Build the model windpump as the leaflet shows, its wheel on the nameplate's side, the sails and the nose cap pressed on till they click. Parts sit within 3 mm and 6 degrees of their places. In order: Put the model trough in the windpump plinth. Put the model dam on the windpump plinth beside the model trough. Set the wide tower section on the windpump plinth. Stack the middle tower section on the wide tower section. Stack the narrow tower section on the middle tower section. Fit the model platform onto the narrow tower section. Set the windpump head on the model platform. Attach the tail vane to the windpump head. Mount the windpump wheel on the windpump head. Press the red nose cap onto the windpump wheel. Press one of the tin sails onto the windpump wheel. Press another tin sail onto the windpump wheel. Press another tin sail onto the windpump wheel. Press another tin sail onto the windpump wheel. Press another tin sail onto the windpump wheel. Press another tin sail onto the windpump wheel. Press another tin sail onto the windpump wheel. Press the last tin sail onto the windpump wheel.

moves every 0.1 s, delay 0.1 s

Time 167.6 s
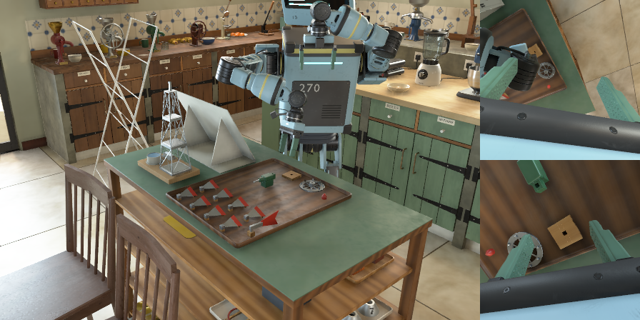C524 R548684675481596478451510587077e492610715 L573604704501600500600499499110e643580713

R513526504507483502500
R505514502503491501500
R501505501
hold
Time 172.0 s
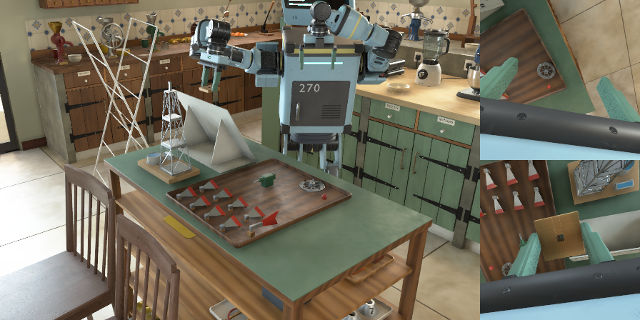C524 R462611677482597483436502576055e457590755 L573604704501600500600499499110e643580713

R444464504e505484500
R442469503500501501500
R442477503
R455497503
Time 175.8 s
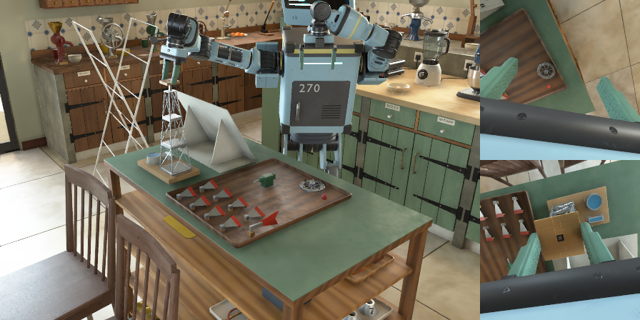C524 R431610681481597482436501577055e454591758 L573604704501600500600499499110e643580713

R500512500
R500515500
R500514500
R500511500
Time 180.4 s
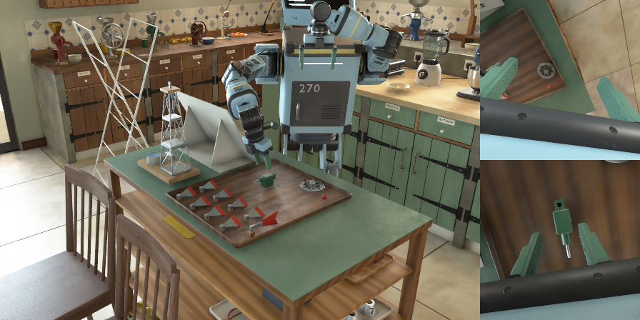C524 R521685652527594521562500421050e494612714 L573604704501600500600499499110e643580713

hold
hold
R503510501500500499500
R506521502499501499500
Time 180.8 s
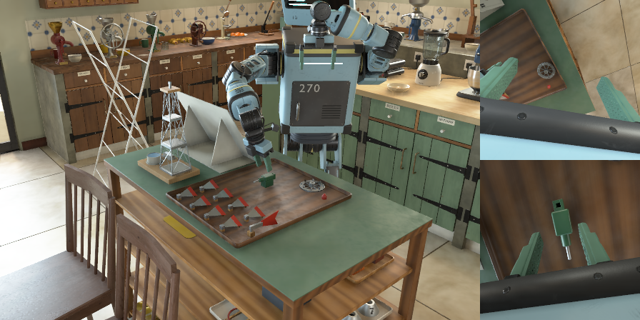C524 R522687652527594521561500421050e495613713 L573604704501600500600499499110e643580713

R507524503
R506519503
R506518504
R506517504
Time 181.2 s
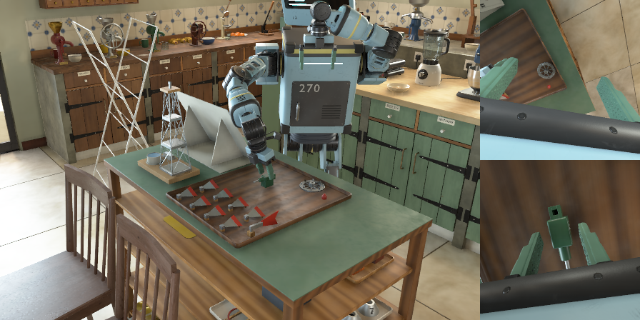C524 R524696654528594520560499420050e495618713 L573604704501600500600499499110e643580713

R503511503
hold
hold
R500499500500500499460
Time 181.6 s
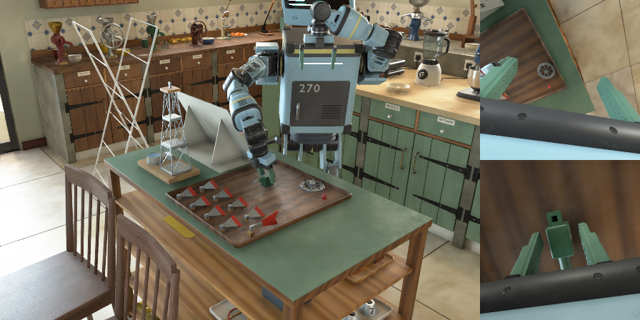C524 R525699654528594520560499420050e495619713 L573604704501600500600499499110e643580713

R500500500500500500460
R500500500500500500460
R501500500500499500470
hold
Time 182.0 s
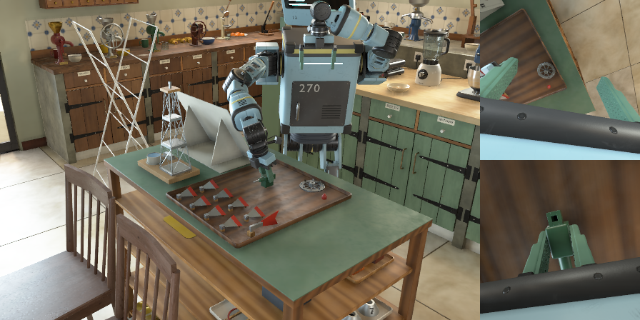C524 R525699655528594520561499420028e495619713 L573604704501600500600499499110e643580713

R500500500500500500500
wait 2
R500491500
R500482500
R500477499
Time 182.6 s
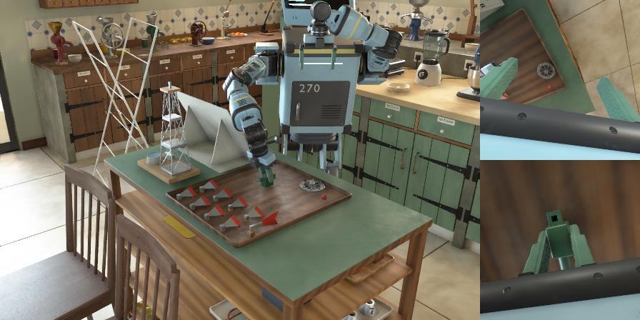C524 R525696654528594520561499420027e494617714 L573604704501600500600499499110e643580713

R499477500
R498470500499497500500
R495461500497492500500
R486455500493481500500
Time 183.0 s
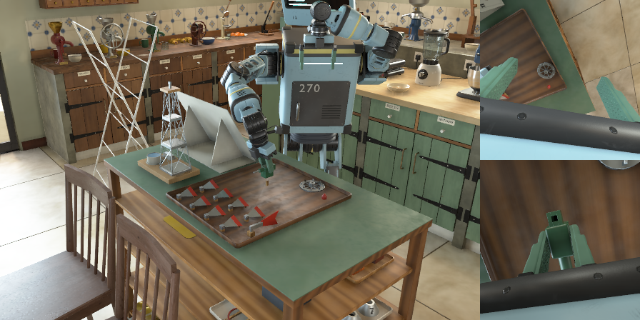C524 R525685654527594520563498423027e491609715 L573604704501600500600499499110e643580713

R476455500490471500500
R468455500489466501500e485474513
R463456500489465501500e484476515
R458457501490465502500e483479516
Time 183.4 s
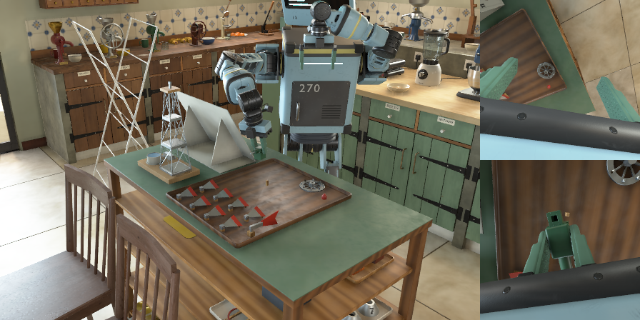C524 R514665654519597515590489457027e484598721 L573604704501600500600499499110e643580713

R455458502491465502500e483483517
R453458504492464503500e484484517
R452458504492464503500
R452458506493463504500
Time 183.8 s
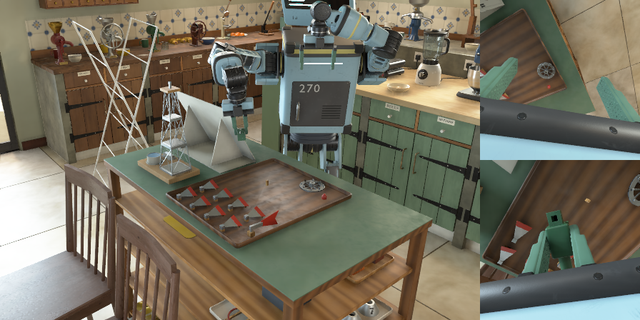C524 R494647656510599508599490510027e477591728 L573604704501600500600499499110e643580713

R452459507494463505500
R451458508495463505500
R451459509495464505500
R452460511496464506500
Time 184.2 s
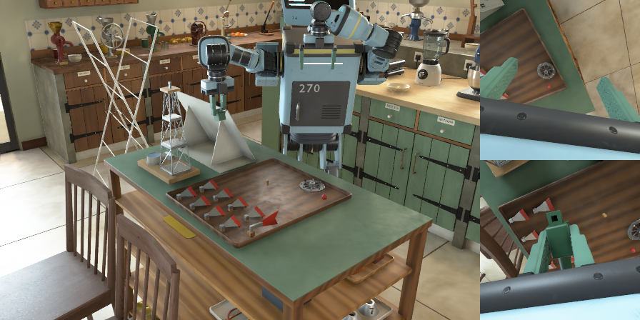C524 R473629659501600500580499560027e472586735 L573604704501600500600499499110e643581713

R453461513497463508500
R456462514498463508500
R457463515498463508500
R460465517499464509500
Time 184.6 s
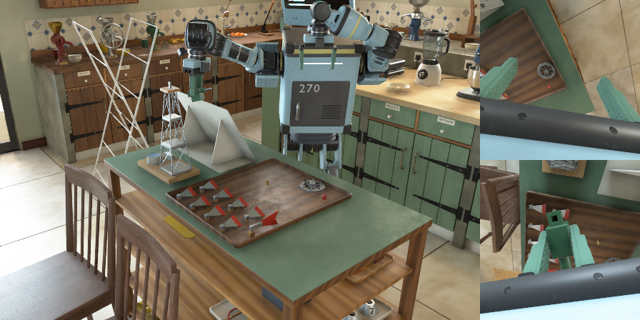C524 R455615663493600493543509590027e470583740 L573604704501600500600499499110e643581713

R462467519500464510500e494487517
R466471520501464511500
R469475521502464511500
R474482521503465511500
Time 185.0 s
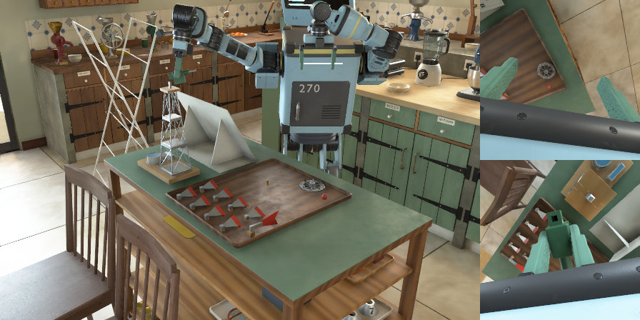C524 R439601671484598485489513599027e467578747 L573604704501600500600499499110e643581713

R479490520503466511500
R487502515502473510500
R494510510502481507500
R498509504502490503500
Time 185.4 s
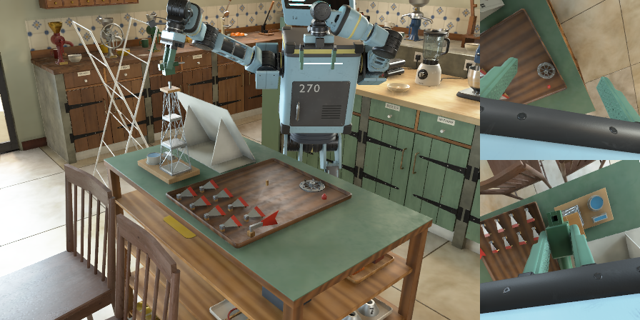C524 R430597680476595478441504581027e458581759 L573604704501600500600499499110e643581713

hold
R501500499500500500500
R501499500
hold
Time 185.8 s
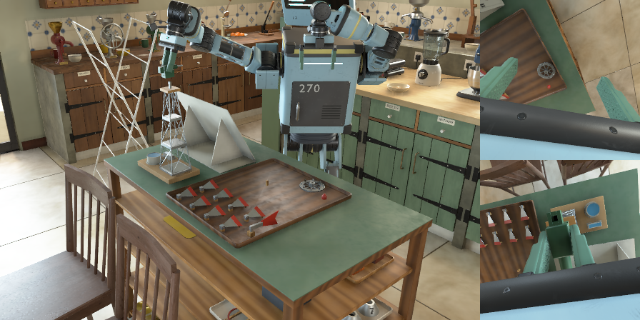C524 R430599680476595478437502577027e458582759 L573604704501600500600499499110e643581713

hold
hold
R501504500500499501500
R503507500
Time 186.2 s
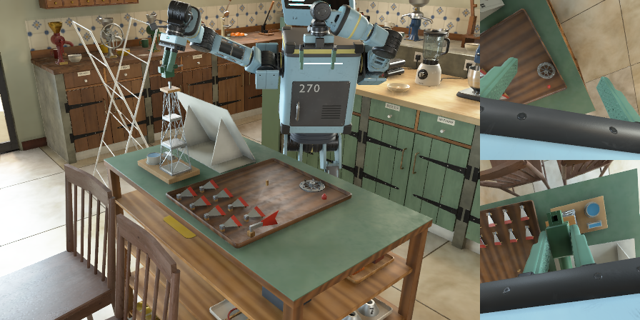C524 R429599680476594478437502577027e457582759 L573604704501600500600499499110e643581713

R502508500500499501500
R501508500
R501508500
R501506500
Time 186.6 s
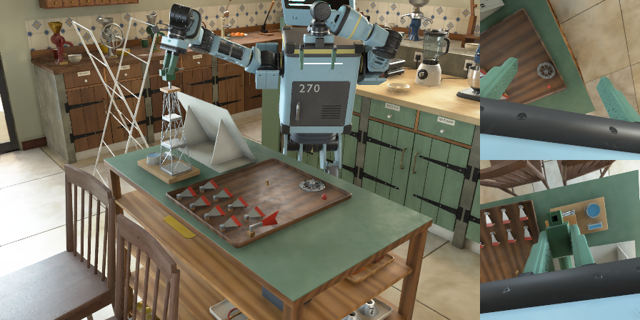C524 R430602680475594478436501577027e456584761 L573604704501600500600499499110e643581713

R500505500
R500505500
hold
R500501500
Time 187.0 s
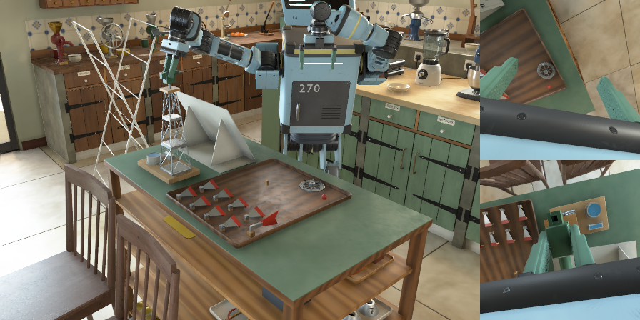C524 R430604680475594478436501577027e455585761 L573604704501600500600499499110e643581713

hold
hold
R500507500
R500514500
R500514500
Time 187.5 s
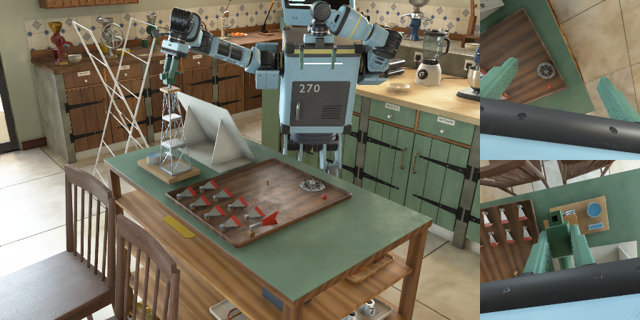C524 R430607680475594478436501577027e454587762 L573604704501600500600499499110e643581713

R500508500
R500503500
hold
hold
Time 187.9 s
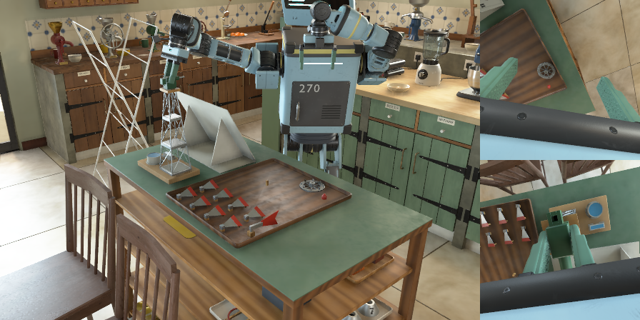C524 R431609680475594478436501577027e454588763 L573604704501600500600499499110e643581713

hold
R499501500500500500513
hold
hold
hold
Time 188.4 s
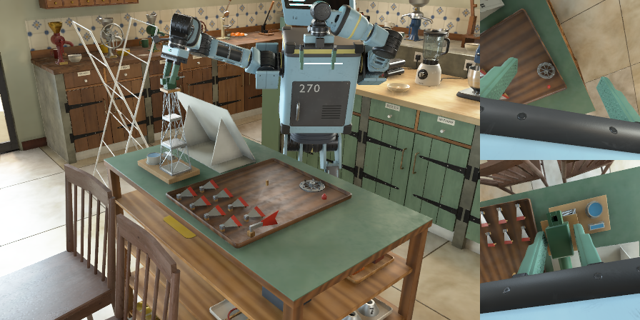C524 R430610680475594478436501577040e454588763 L573604704501600500600499499110e643581713

hold
R501500500
hold
hold
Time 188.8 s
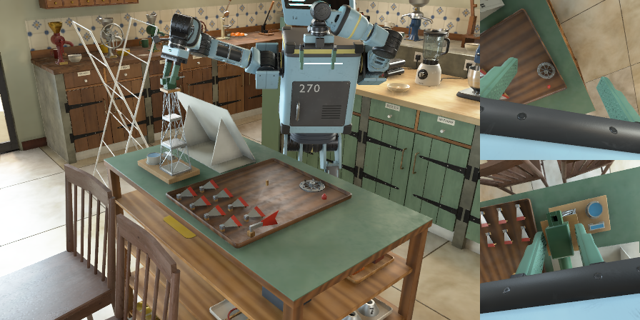C524 R430610680475594478436501577040e454588763 L573604704501600500600499499110e643581713

R502492502
R504483503
R506474504498501500500e505486502
R505470503496504500500e506484502
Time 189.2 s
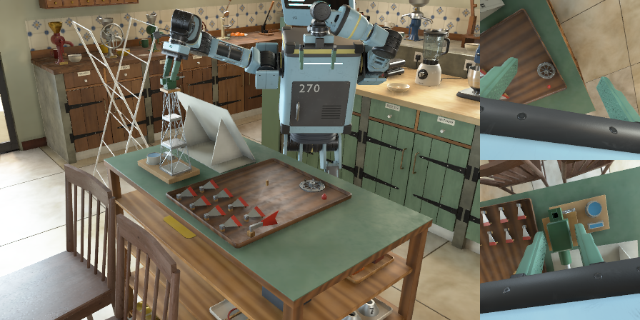C524 R432605681475594477436501577040e454587763 L573604704501600500600499499110e643581713

R500465497490511500500e506486500
R495465489485516499500e506489497
R493472487485515499500e504495495
R494482489488512499500e502499496
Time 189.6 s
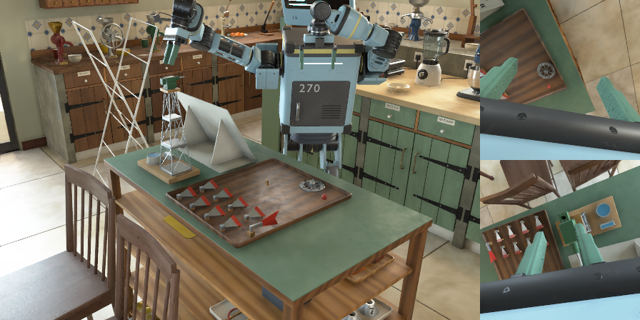C524 R431589678471589465452517586040e457580762 L573604704501600500600499499110e643580713

R496492494e501501498
R499496499498502500500e500501499
hold
hold
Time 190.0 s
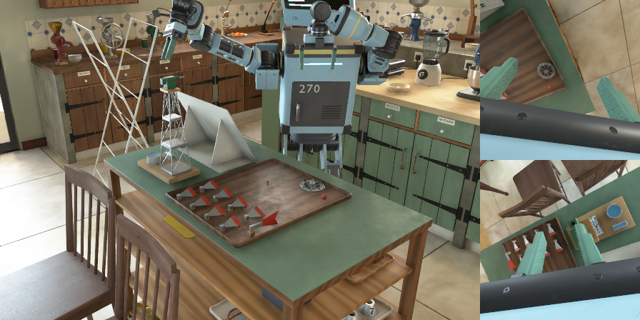C524 R430587677469588463457522588040e457581761 L573604704501600500600499499110e643581713

B501500501
B505503507
B513508518
B523515532
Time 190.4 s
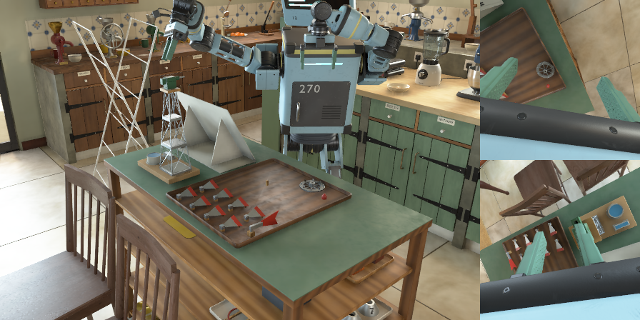C524 R433587672470587462455523586040e459581756 L575604702501600500600499501110e646581712

B533521545
B540526556
R503500496 B546531564
B550534571
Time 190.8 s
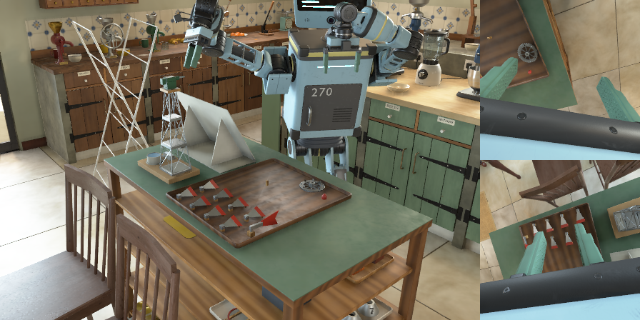C524 R460588637476588458444522580040e472581731 L597604686501600500599499514110e662581707

B553536575
B554537576
B553536575
B550535572
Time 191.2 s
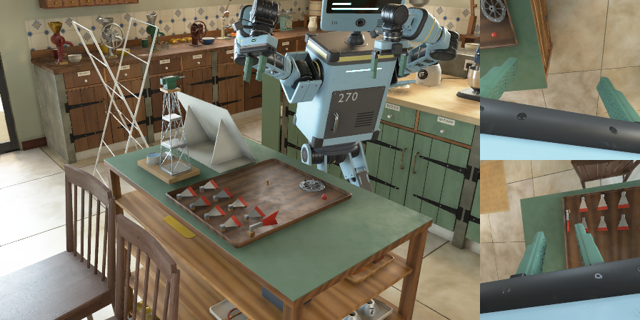C524 R523588584487588454426522563040e514581673 L643604666500600501592499539110e703581703

R499499502499500500500 B545531566
B540527557
R498499503 B533522547
B525516535
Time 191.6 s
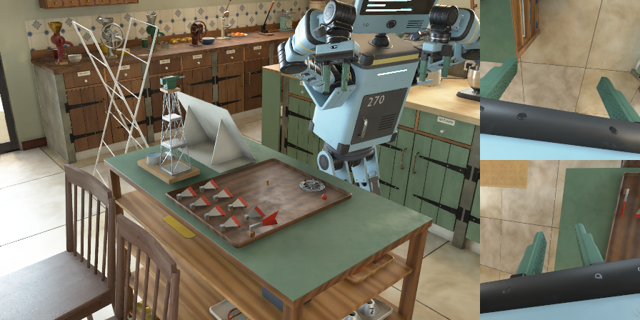C524 R573587558495587452416522549040e549581644 L677604660500600501584500554110e730581706

B516510522
B507504509
B504502499
B507503493
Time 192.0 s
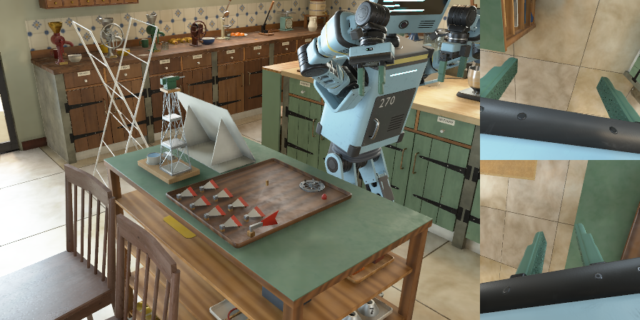C524 R585587554497587451414522546040e557581638 L685604659500600501582500557110e736581707

B513506489
B519509485
B526512480
B531515476
